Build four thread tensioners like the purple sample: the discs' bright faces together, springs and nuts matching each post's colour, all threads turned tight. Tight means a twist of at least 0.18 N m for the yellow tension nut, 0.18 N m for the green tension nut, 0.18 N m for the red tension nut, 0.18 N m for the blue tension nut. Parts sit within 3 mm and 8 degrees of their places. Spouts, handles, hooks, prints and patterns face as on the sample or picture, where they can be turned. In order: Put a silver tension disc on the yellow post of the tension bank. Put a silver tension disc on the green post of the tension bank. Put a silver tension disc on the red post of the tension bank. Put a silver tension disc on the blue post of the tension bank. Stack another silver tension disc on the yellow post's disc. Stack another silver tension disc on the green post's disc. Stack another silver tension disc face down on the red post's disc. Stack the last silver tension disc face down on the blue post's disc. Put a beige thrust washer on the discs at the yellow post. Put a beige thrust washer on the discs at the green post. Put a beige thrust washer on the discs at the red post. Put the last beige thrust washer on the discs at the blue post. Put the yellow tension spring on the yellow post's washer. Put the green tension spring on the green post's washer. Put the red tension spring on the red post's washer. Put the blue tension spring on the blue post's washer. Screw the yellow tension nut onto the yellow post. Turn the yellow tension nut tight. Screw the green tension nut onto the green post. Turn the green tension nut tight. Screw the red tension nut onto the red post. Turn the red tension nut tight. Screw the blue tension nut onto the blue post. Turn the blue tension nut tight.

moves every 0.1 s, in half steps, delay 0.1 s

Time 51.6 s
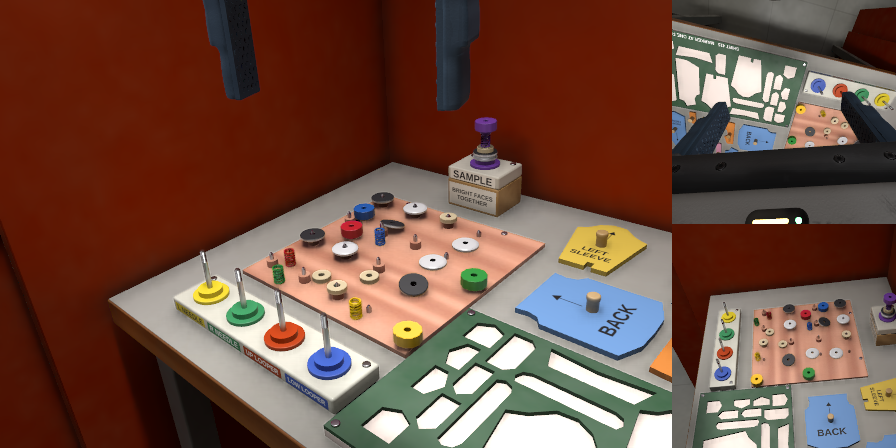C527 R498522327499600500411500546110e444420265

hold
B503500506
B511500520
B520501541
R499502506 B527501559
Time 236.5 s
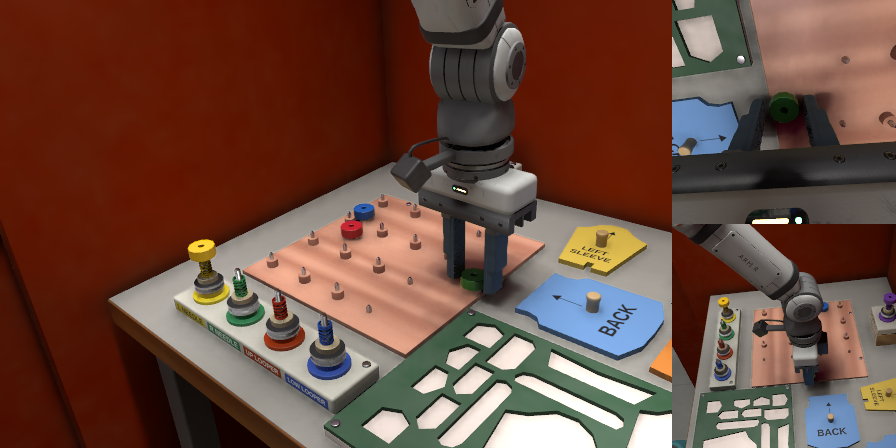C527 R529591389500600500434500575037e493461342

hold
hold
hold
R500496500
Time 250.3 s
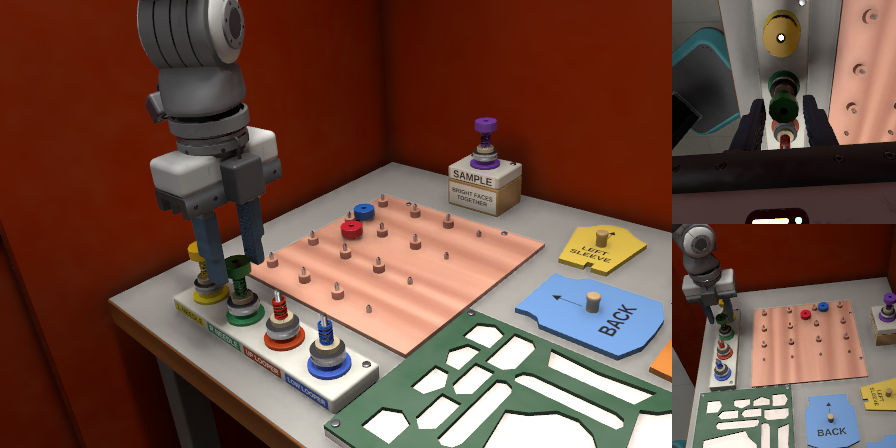C527 R469576379500600499550501586036e457438333

R500500498500390500500
R500498500500390500500
R500498500500390500500
R500500500500392500500
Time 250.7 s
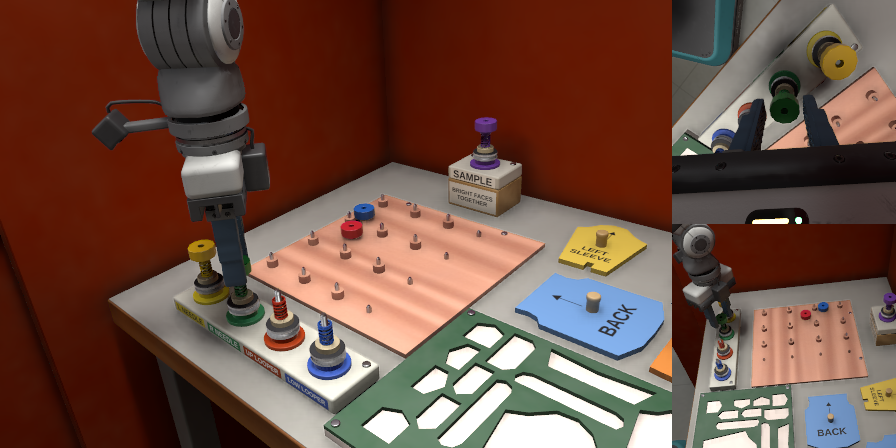C527 R469576379500600499470501595036e457438333

R500500500500392500500
R500500500500390500500
R500500500500390500500
R500500500500390500500
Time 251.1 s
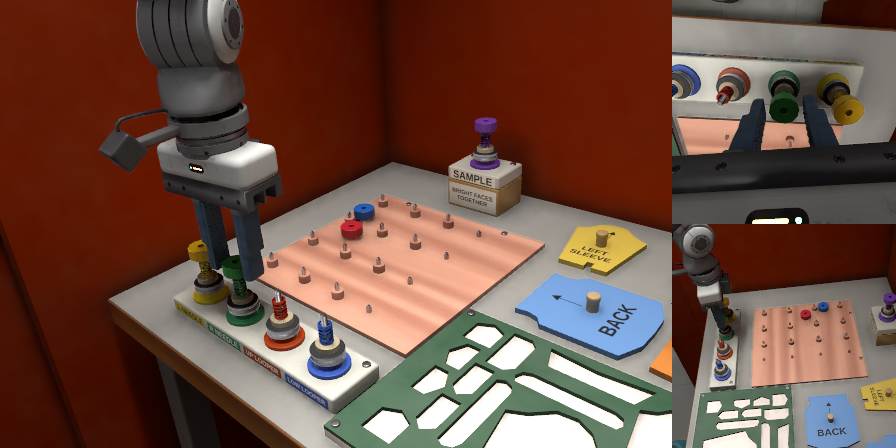C527 R468576379500600499409500542036e457438333

R500500500500390500500
R500498500500390500500
R500498500500392500500
R500500500500392500500
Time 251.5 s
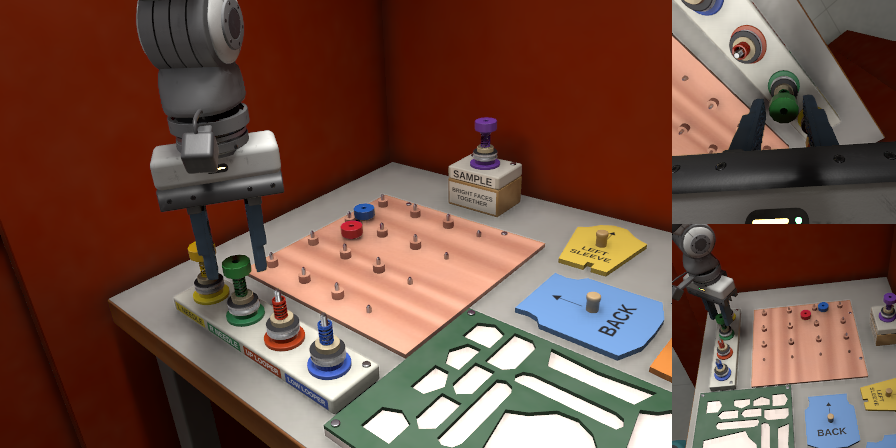C527 R468576379499600499408499461036e457438333

R500500500500390500500
R500500500502390500500
R500500500502390500500
R500500498500390500500
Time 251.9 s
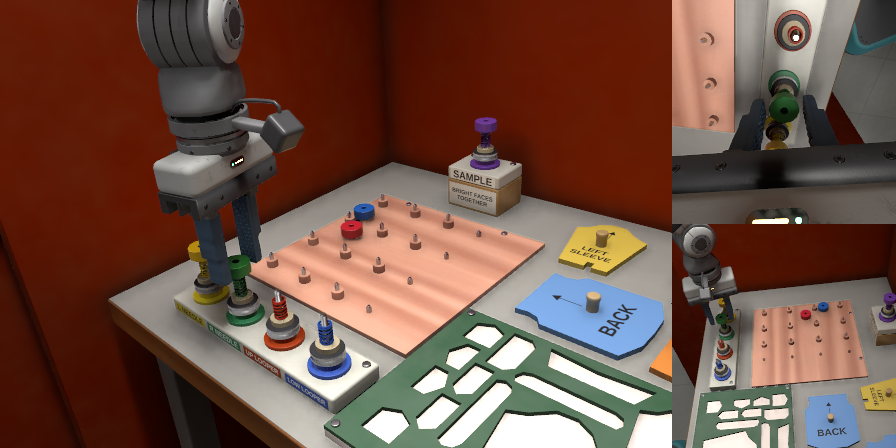C527 R468576379499600500466500406036e457438333

R500500500500390498500
R500500500500390500500
R500498500500390500500
R500498500502392500500
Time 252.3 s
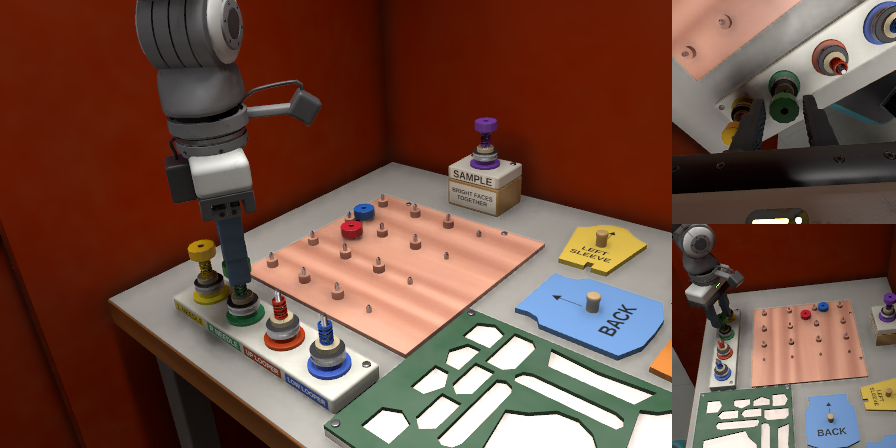C527 R468577379499600499547500412036e457438333

R500500500502398500500
R500500498500436500500
hold
hold
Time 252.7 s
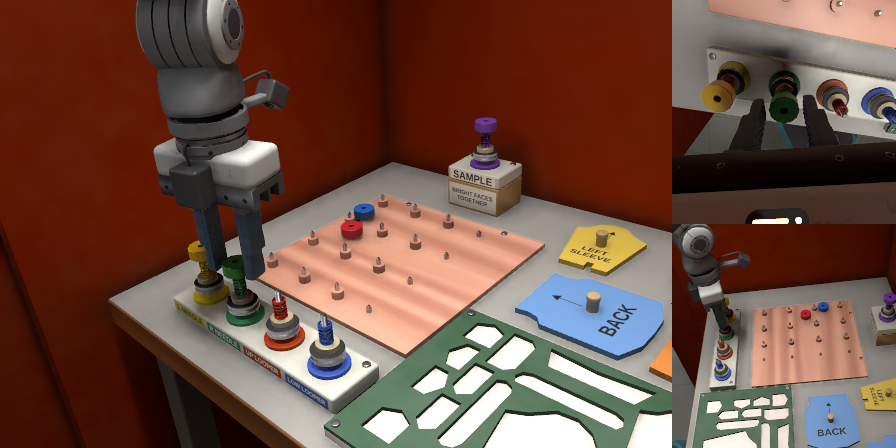C527 R468576379499600500588500453036e457438333

R500500500500500500481
hold
hold
hold
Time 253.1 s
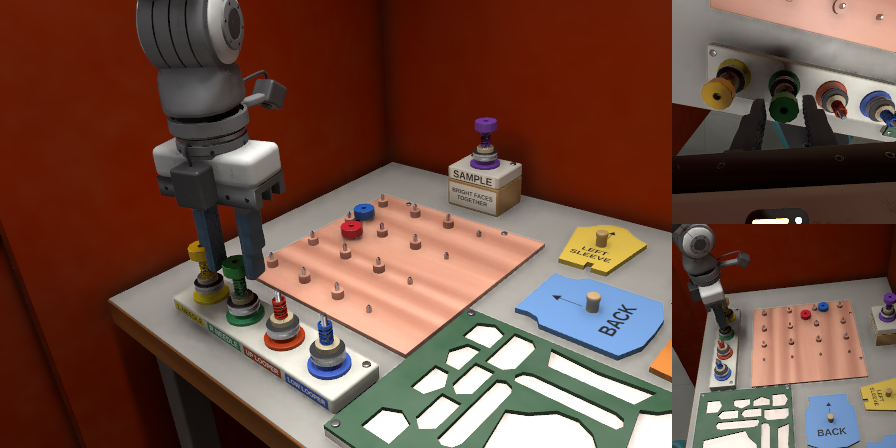C527 R468576379499600500588500453028e457438333

hold
hold
R500498500500508500500
R500498500500546500500
